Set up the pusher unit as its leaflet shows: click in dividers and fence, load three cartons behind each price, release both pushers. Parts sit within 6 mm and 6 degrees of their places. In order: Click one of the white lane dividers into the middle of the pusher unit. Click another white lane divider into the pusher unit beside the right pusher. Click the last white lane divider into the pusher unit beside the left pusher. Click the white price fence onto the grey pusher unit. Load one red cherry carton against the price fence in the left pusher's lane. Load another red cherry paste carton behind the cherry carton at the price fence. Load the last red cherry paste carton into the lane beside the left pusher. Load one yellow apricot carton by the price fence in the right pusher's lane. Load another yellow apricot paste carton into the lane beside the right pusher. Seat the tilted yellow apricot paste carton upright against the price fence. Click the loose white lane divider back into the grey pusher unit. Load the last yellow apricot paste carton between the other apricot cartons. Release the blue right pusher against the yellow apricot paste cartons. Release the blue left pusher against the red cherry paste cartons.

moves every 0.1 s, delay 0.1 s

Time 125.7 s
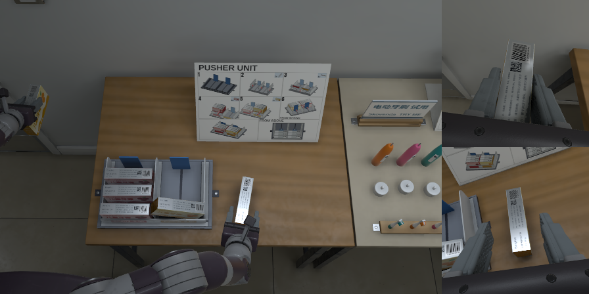C568 R517814333515562577598500481062e479717277 L346827430508562578599500489039e341750329

hold
L499490499
L500479498
L504470495500502500500
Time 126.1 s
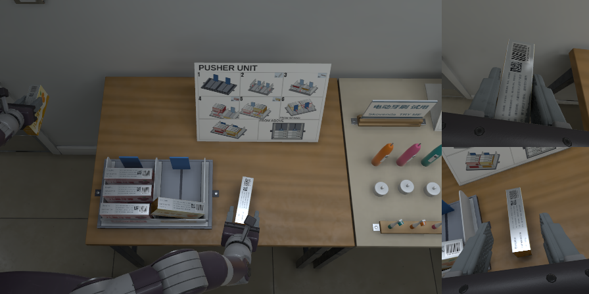C568 R517814333515562577598500481062e479717277 L345825430508561578599500489039e341749328

L510464492500504500500
L521464486499507500500
L531468479499511500500
L539476474500514500500
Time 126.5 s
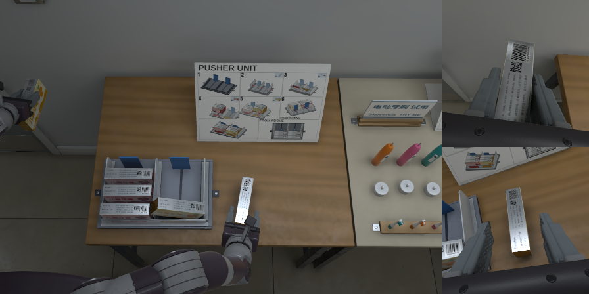C568 R517814333515562577598500481062e479717277 L350811427513561578599500484039e342734326

L544485470500516500500
L546492469499517500500
L546496469499517499500
L546498468499517499500
